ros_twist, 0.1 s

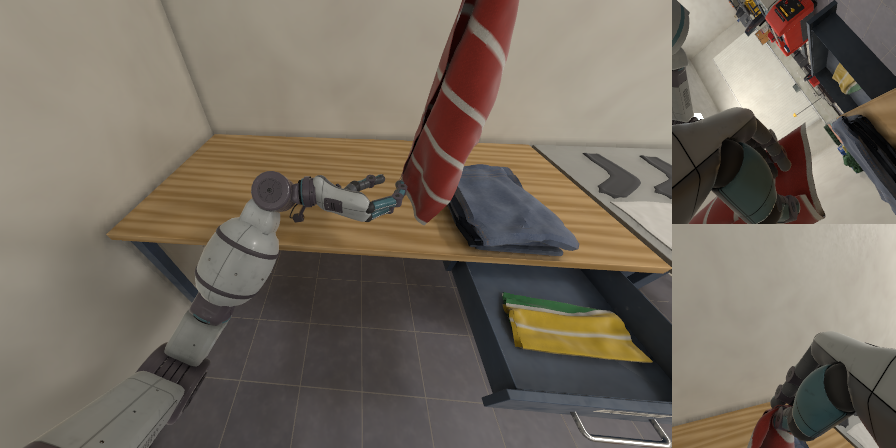R 677 -167 1414, 59 8 -80, 65 -64 42, 0, tips 19 44 154, 31 61 154, 6 64 156. L 673 -73 1023, 67 -74 4, 74 67 0, 35, tips 21 -30 153, 30 -86 154, 6 -86 154. Base. Head 5 45. Camera 235 7 1328, 70 6 -71, 9 -100 0

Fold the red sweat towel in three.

right_twist: {linear: {x: 0.000, y: 0.000, z: 0.000}, angular: {x: 0.00, y: 0.00, z: 0.00}}
right_gripper: {position: 0.000}
right_thumb: {thumb_x: 0.000, thumb_y: 0.000, thumb_z: 0.000}
right_index: {index_x: 0.000, index_y: 0.000, index_z: 0.000}
right_middle: {middle_x: 0.000, middle_y: 0.000, middle_z: 0.000}
left_twist: {linear: {x: 0.009, y: -0.003, z: 0.009}, angular: {x: 0.00, y: 0.00, z: 0.00}}
left_gripper: {position: 0.035}
left_thumb: {thumb_x: 0.000, thumb_y: 0.000, thumb_z: 0.000}
left_index: {index_x: 0.000, index_y: 0.000, index_z: 0.000}
left_middle: {middle_x: 0.000, middle_y: 0.000, middle_z: 0.000}
cmd_vel: {linear: {x: 0.000, y: 0.000}, angular: {z: 0.00}}
head: {pan: 0.00, tilt: 0.00}
